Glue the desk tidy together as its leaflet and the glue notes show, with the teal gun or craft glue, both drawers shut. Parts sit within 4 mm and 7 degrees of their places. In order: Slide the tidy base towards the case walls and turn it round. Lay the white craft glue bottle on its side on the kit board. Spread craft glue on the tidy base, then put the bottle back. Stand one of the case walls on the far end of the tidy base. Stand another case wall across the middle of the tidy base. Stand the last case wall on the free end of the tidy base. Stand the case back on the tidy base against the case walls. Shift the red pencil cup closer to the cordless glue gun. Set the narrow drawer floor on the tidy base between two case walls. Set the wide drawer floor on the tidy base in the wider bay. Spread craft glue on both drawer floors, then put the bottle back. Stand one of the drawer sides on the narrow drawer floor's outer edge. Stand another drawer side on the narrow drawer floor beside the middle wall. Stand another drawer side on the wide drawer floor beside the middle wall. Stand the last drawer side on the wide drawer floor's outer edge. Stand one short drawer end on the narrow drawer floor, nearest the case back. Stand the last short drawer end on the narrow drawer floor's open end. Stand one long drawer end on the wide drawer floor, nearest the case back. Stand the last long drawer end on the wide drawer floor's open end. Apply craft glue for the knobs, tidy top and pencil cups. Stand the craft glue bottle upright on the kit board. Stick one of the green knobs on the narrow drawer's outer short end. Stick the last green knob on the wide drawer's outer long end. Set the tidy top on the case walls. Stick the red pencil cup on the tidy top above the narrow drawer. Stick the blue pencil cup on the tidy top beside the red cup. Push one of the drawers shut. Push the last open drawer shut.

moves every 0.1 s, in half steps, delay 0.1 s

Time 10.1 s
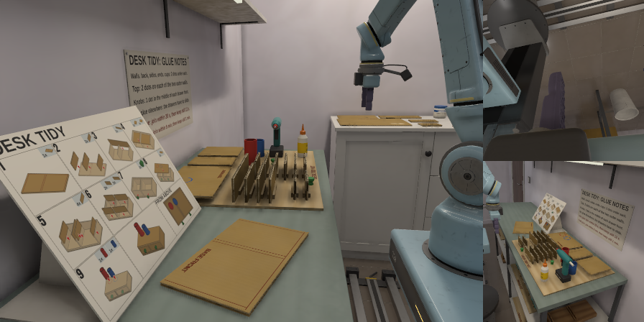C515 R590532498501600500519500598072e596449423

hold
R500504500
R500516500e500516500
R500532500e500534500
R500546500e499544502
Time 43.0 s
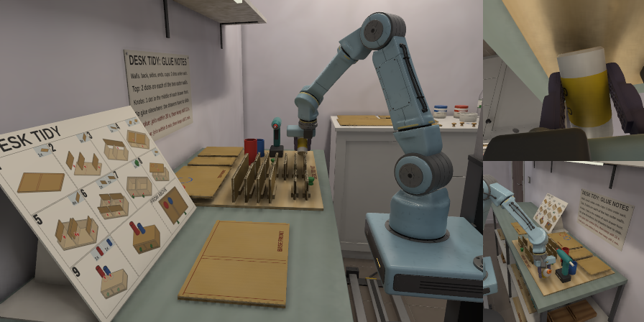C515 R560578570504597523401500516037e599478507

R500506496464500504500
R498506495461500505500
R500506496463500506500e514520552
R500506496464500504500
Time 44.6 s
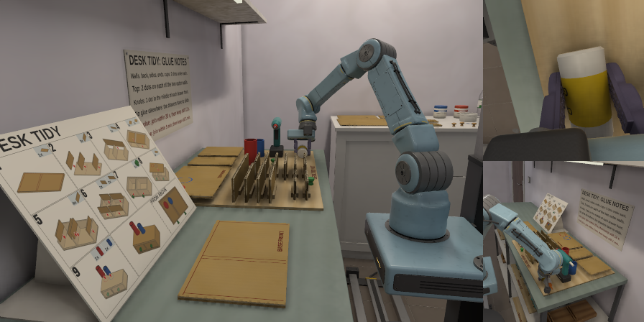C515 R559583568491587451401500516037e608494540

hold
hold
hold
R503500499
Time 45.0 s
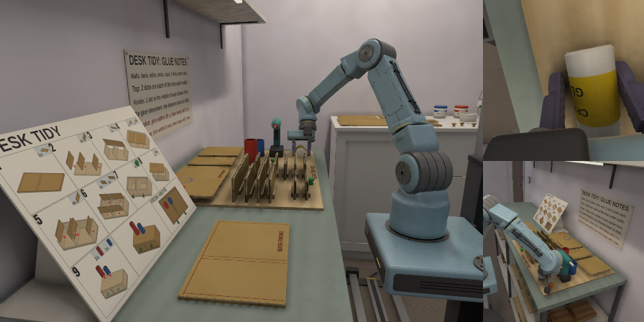C515 R559583568491587451401500516044e608494540

R505498498501500498500e511500501
R506498501505500498500e514496498
R503500504513500497500e510490489
R499502502522500496500
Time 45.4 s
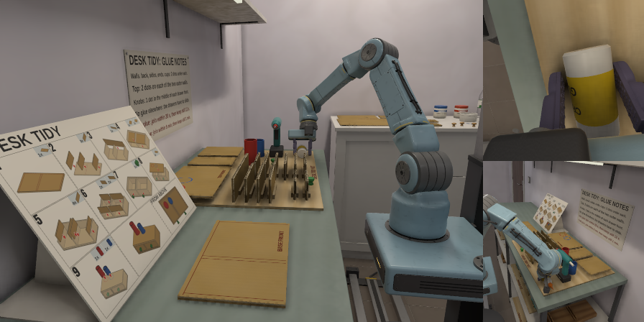C515 R560583568492588453401500516044e610494540

R499502502530500495500
R501500503533500497500
R502500505534500495500
R502500505534500495500
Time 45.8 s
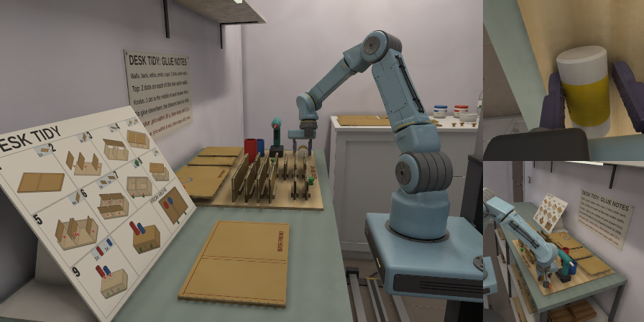C515 R560583568495596474401500516044e609488532

R498502504537500494500
R502502505537500494500
R500500504535500493500
R502498505534500495500
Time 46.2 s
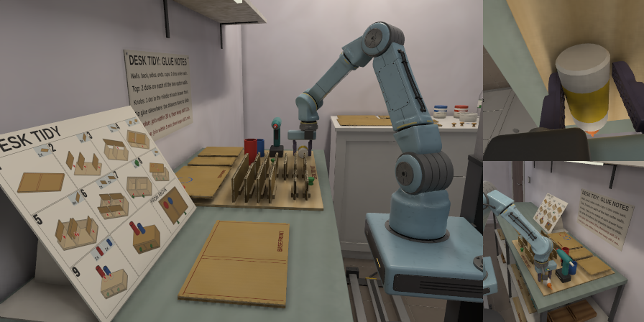C515 R561584570500600500401500517044e606483523

R500498504536500496500
R501498503537500494500
R501498503535500493500
R500498504535500493500
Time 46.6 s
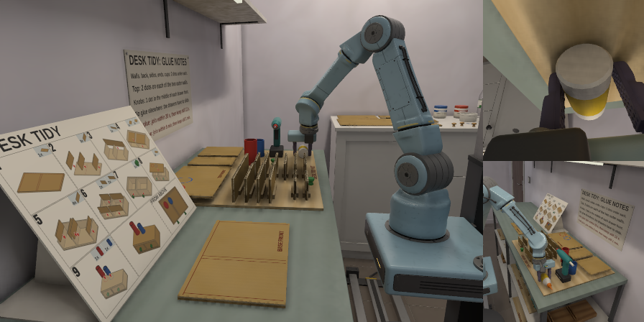C515 R561583570505596527401500517044e602479514

R500498504536500496500
R500498504536500496500
R502498505535500493500
R500498504535500493500
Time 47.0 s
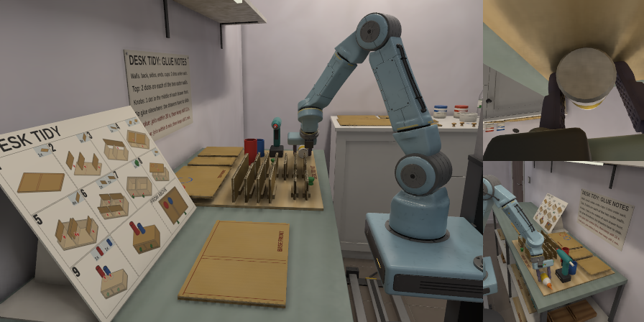C515 R561583571508586551401500517044e596478506

R501498503537500494500
R501496503537500494500
R498496504536500496500
R498496504531500496500
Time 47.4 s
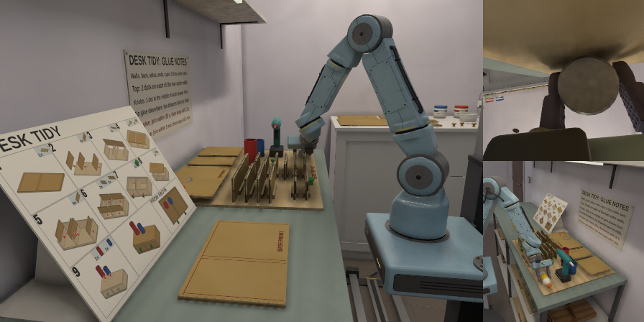C515 R561582572512569571401500516044e588479502

R499496502527500496500
R497498501519500498500
R495500502512500499500
R495500502
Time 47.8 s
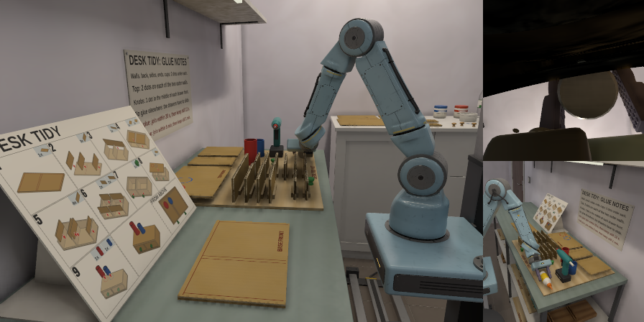C515 R560582572513555582401499516044e582481501

R497500501
hold
R500500500500500500491
hold
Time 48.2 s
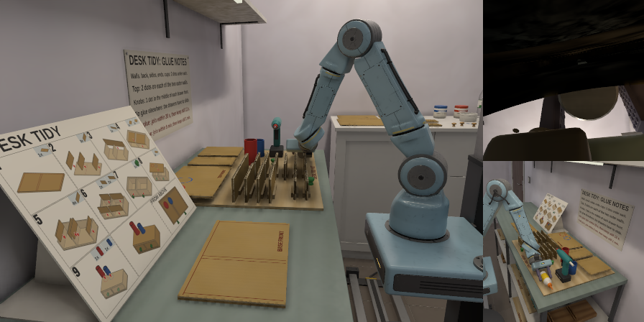C515 R560582573513554583401500516044e581482501

hold
R500500500500500500496
hold
hold
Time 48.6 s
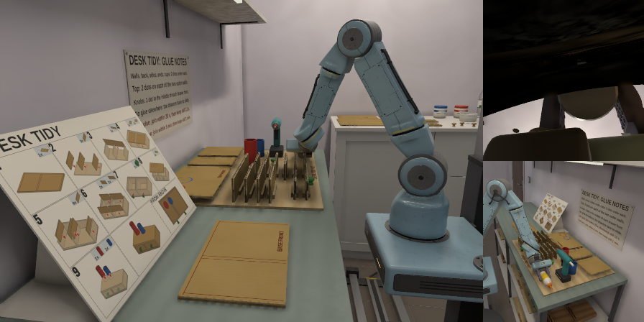C515 R560582573513554583401499516037e581482501

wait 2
R500482496
R497464485497500501500
R490454459494504504500
R482454435489508503500
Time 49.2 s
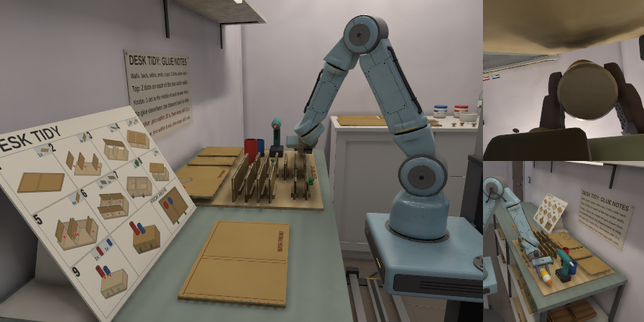C515 R559577570513555582401499517037e585480499

R477458414486510506500
R475464404485510508500
R473470399485510508500
R473474399483510507500
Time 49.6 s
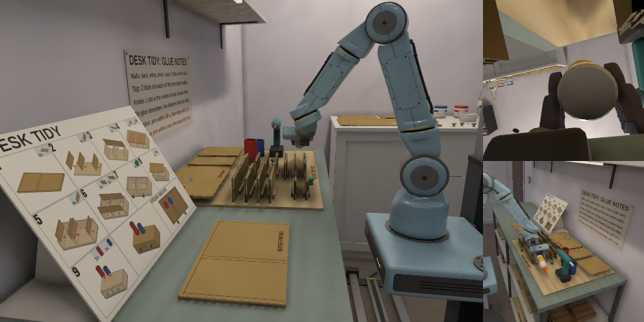C515 R554568551516564575403496523037e594474488

R473476396483512507500
R473478399483512507500
R472480398482510509500
R473482396482510509500
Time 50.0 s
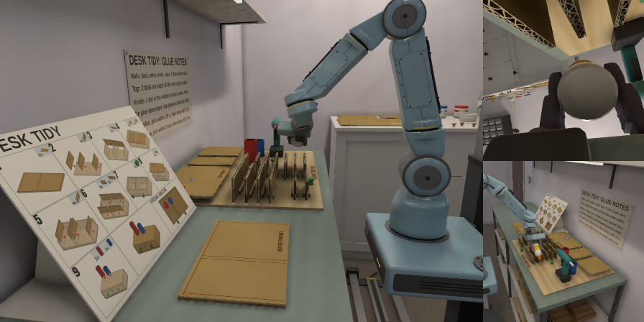C515 R548563529517574565405494532037e600472481

R473484396483512507500
R472484398483512507500
R471484395483512507500
R471484395485512508500
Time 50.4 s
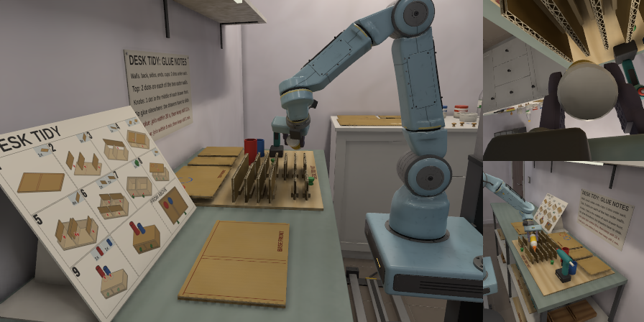C515 R542559506517582554409493540037e602472478

R470488397485510508500
R471488395482510509500
R471488395482510509500
R471488395482512509500
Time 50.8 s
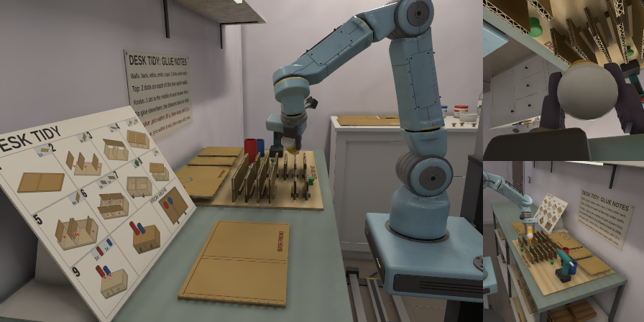C515 R535556483515589542413492548037e600472475

R470490392483512507500
R469490394483512507500
R470492397482510509500
R471494395482510509500
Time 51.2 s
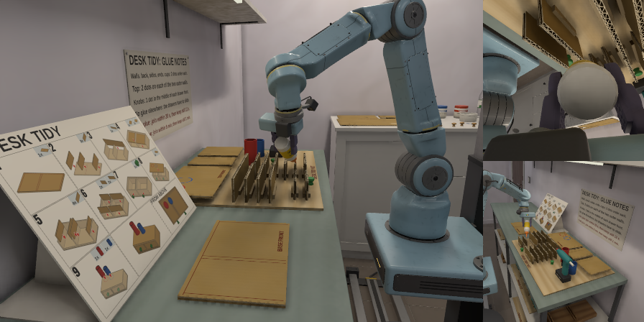C515 R528553460513595529417494556037e594474472

R469494394485512508500
R469496394485512508500
R470498397482510509500
R471500395482510509500
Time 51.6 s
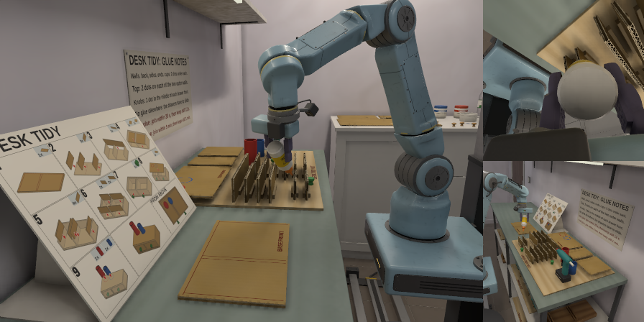C515 R522552437509598517422496563037e587476468

R470506401485510508500
R473510412485510508500
R481516436488508505500
R488518462494504504500
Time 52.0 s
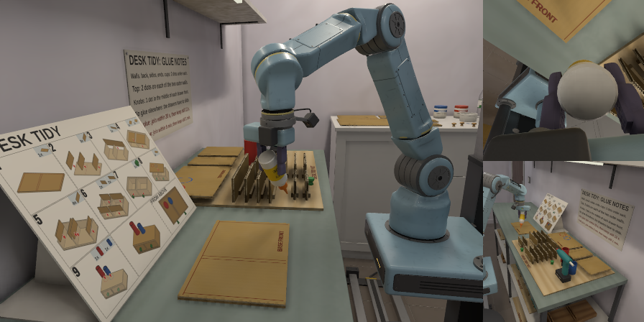C515 R516554416504600505427500569037e579480462

R493512483
R498504495
hold
hold
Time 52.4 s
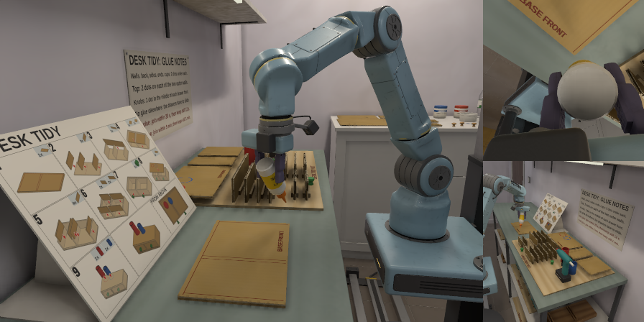C515 R515556413503600503428500569037e576482460

R498502504495502504500
R496502507490506511500
R496502512487508516500
R496504512484508519500
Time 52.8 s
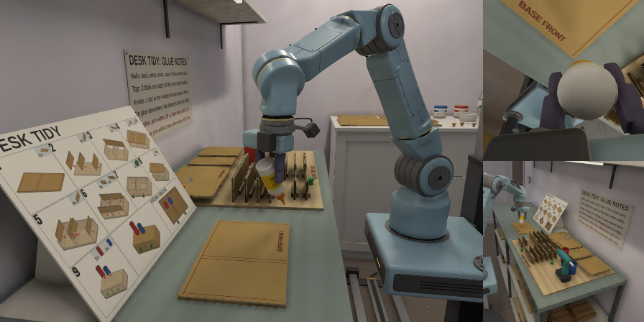C515 R514556414497600498430500572037e578481461

R498506513480510521500
R499508515478512525500
R499508515480512526500
R499510515481510524500
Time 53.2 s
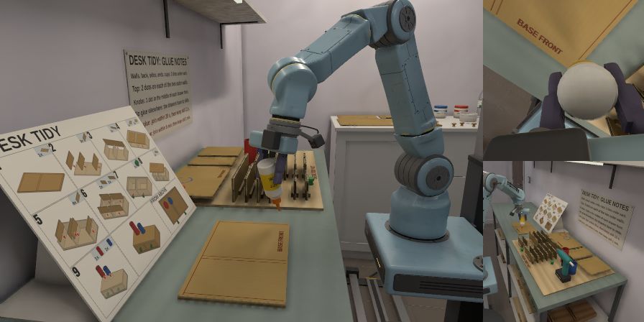C515 R514558416480597484436499577037e586477466

R498510513484508519500
R500510509486508515500
R502516505491504509500
R503520504495502504500
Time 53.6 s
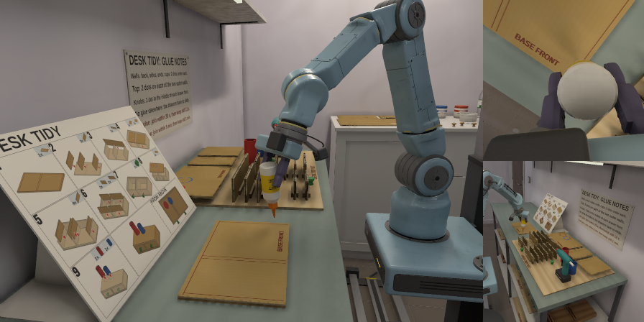C515 R514561419466591475441500581037e593474469

R501514503
R502504501
hold
hold
R500500500502500501490
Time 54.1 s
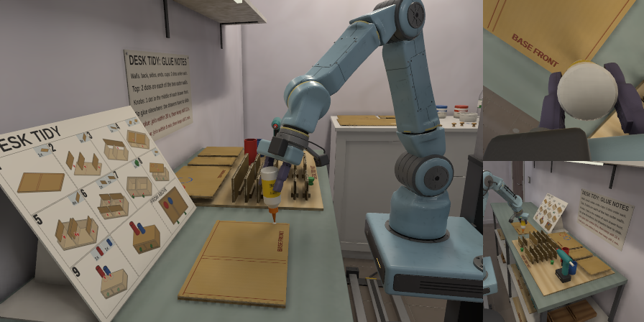C515 R514563419465590474442501581037e593474469

hold
hold
hold
R500498500500500500506
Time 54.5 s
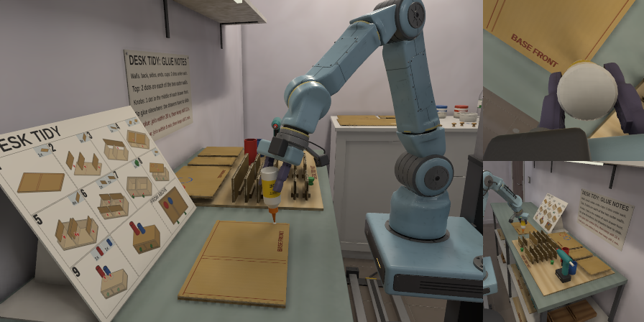C515 R514563419465590475442500581037e593474469

hold
R499498497
R498490490
R495482479
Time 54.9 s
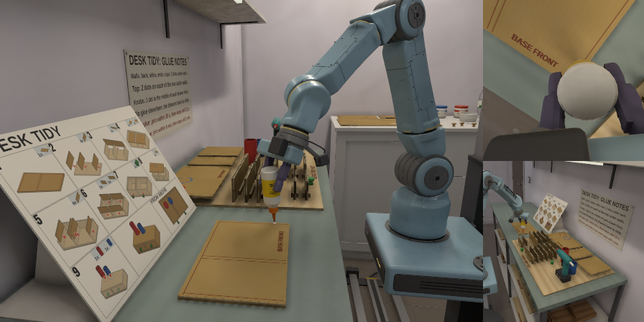C515 R514563419465590475442500581037e593474469

R492486458
R489496434
R487500417
R485498407
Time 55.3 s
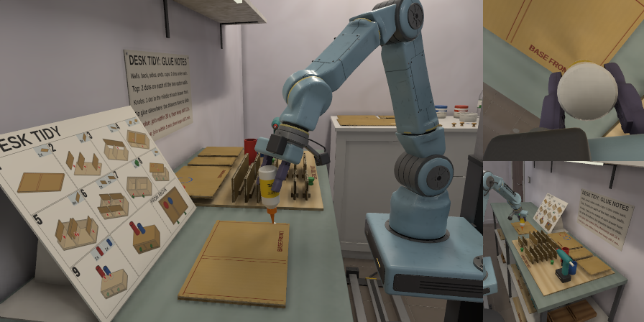C515 R512560410465590475442500581037e590476465

R485498402
R488500406
R490500423
R493504440
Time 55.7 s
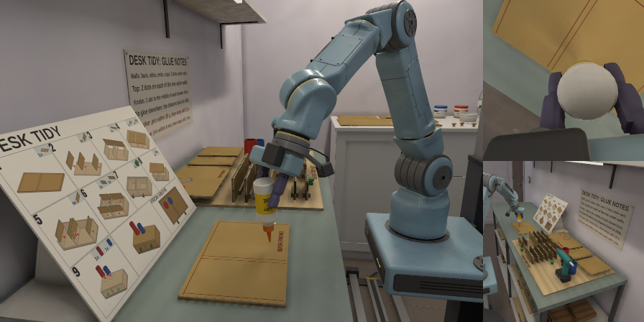C515 R509561389465590475442500581037e581481454

R496512464
R497516487
R501510498
hold
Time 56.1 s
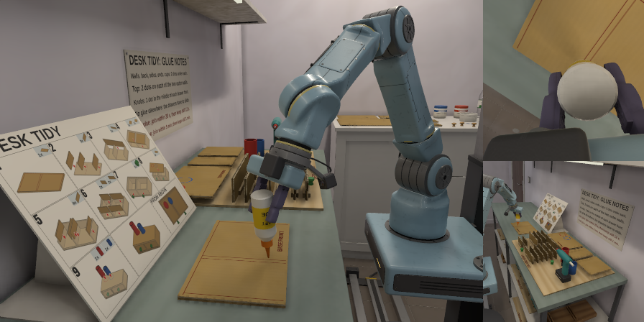C515 R508563381465590475442500581037e578484448

hold
R500500500500500500490
hold
hold
